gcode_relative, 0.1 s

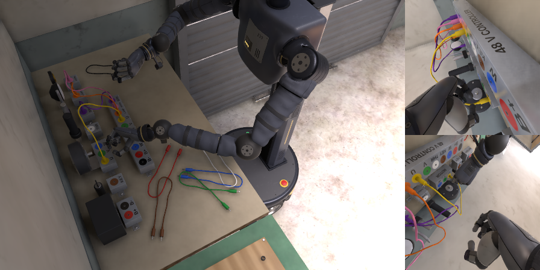R 617 -196 254, 92 -37 -8, 37 93 0, 11, tips 17 29 106, 18 66 108, 6 43 74, -10 40 66, -21 39 60. L 731 20 82, 89 25 -37, -28 96 -4, 6, tips 16 -32 106, 18 -62 108, 7 -45 68, -10 -42 59, -22 -39 54. Base. Camera 751 811 1214, -26 -51 -82, -89 46 0

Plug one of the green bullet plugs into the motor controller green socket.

T1 G91 G1 X-6.6 Y-0.8 Z-1.8 A2.0 B4.0 C-4.0 S10.5
T2 G91 G1 X-16.0 Y4.9 Z7.8 A0.0 B0.0 C0.0 S6.4
T2 M100 (middle) 0.0 0.5 1.2
